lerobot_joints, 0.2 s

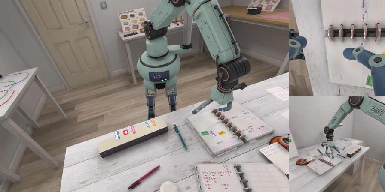R joints -26 47 85 8 56 36, 424 270 846, -29 4 -96, 93 -24 -29, 113, tips 0 -60 147, 18 10 147, -98 56 127. Torso joints 280. Base. Camera 942 23 1353, -78 -14 -62, -6 99 -14
{"j1.pos": -26.5, "j2.pos": 46.7, "j3.pos": 84.6, "j4.pos": 7.6, "j5.pos": 56.3, "j6.pos": 35.9, "grip.pos": 80, "thumb_x.pos": 0.0, "thumb_y.pos": -59.9, "thumb_z.pos": 146.7, "index_x.pos": 18.0, "index_y.pos": 10.4, "index_z.pos": 146.9, "middle_x.pos": -98.0, "middle_y.pos": 56.4, "middle_z.pos": 126.6, "t1.pos": 280.0, "forward.pos": 0.0, "left.pos": 0.0, "turn_left.pos": 0.0}

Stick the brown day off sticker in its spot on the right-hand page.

{"j1.pos": -27.9, "j2.pos": 46.0, "j3.pos": 85.7, "j4.pos": 6.8, "j5.pos": 53.1, "j6.pos": 20.8, "grip.pos": 79, "thumb_x.pos": 0.0, "thumb_y.pos": -59.6, "thumb_z.pos": 146.5, "index_x.pos": 18.5, "index_y.pos": 11.3, "index_z.pos": 146.9, "middle_x.pos": -97.3, "middle_y.pos": 56.1, "middle_z.pos": 127.1, "t1.pos": 280.0, "forward.pos": 0.0, "left.pos": 0.1, "turn_left.pos": 0.0}
